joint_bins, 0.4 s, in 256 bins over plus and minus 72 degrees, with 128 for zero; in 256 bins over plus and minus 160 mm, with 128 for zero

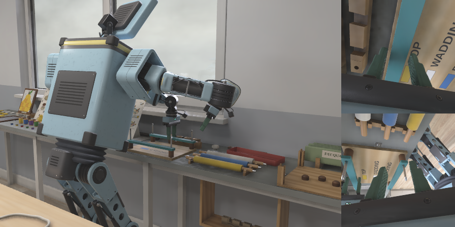R joints 65 75 -52 106 109 -86 -89, 378 -352 935, -21 46 -86, -90 -43 -1, 40. L joints 100 -7 -107 58 -90 71 -25, 508 -74 824, 0 -1 -100, -100 3 0, 40. Torso joints 458. Base. Camera -1097 -1169 1274, 81 56 -16, 57 -82 1

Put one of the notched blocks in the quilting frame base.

128 128 128 128 128 128 128 93 131 129 129 131 129 130 129 93 128 128 128 128
